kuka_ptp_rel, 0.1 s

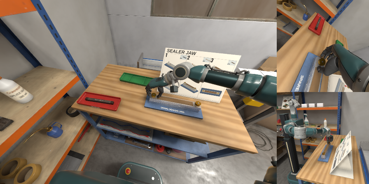R joints 99 40 -105 103 111 -45 -27, 504 -1 85, 0 0 -100, 17 99 0, 39, tips 15 20 124, 22 74 126, 4 74 125, -13 74 121, -27 76 109. Torso joints 602. Base. Camera 130 13 521, 65 14 -75, 21 -98 0

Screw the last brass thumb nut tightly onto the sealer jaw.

PTP_REL {A1 -1.93, A2 -2.58, A3 2.82, A4 -4.88, A5 3.98, A6 -7.77, A7 -12.18}
GRIP(39.1)
